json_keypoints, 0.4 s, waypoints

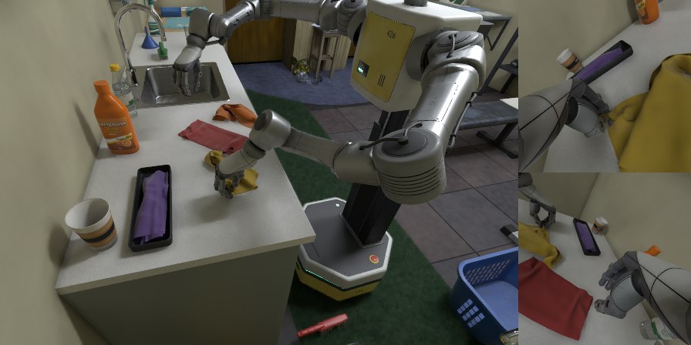R 706 -216 1083, 4 4 -100, 72 69 5, 28, tips 15 29 134, 25 73 135, 7 73 135, -11 73 131. L 646 166 935, 2 0 -100, -100 -6 -2, 0, tips 18 -47 132, 24 -61 135, 6 -60 134, -11 -58 132. Base. Camera 738 733 1505, -23 -72 -66, -96 28 3
{"right": {"points": [701.6, -220.7, 1202.9, 688.9, -232.7, 1081.8, 723.6, -199.9, 1084.3], "thumb": [15.0, 28.9, 134.0], "index": [24.6, 72.8, 135.5], "middle": [6.9, 73.0, 135.0], "ring": [-11.2, 73.3, 131.2]}, "left": {"points": [643.8, 165.6, 1054.7, 635.9, 164.9, 934.5, 655.9, 166.1, 934.9], "thumb": [18.2, -47.3, 132.0], "index": [24.3, -61.4, 135.0], "middle": [6.2, -59.5, 133.6], "ring": [-11.3, -57.9, 131.8]}, "base": [0.0, 0.0, 0.000]}

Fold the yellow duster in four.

{"right": {"points": [700.8, -220.8, 1203.5, 688.2, -232.8, 1082.4, 722.9, -200.0, 1085.0], "thumb": [15.0, 28.5, 134.0], "ring": [-11.2, 73.2, 130.9]}, "left": {"points": [644.9, 157.8, 1101.8, 636.2, 155.7, 981.7, 656.2, 156.6, 981.9], "thumb": [19.2, -59.7, 127.1], "index": [23.3, -50.3, 131.0], "middle": [6.2, -57.0, 133.3], "ring": [-11.3, -56.0, 131.8]}}
